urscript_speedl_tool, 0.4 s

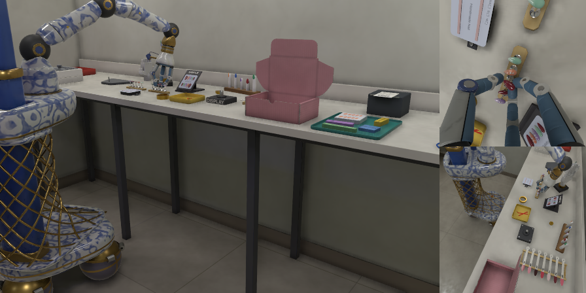R -282 315 1976, -22 96 -16, 73 27 63, 13, tips 0 -27 147, 7 4 147, -8 4 147. Base. Camera 1153, 0 30 95, 100 1 0

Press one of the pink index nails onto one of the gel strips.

speedl(in_tool([0.002, -0.003, -0.007, -0.39, 0.01, -0.10]), a=5)
rq_move(232)
set_thumb([0.000, 0.000, 0.000])
set_index([0.000, 0.000, 0.000])
set_middle([0.000, 0.000, 0.000])
set_base([0.000, 0.000, 0.000])
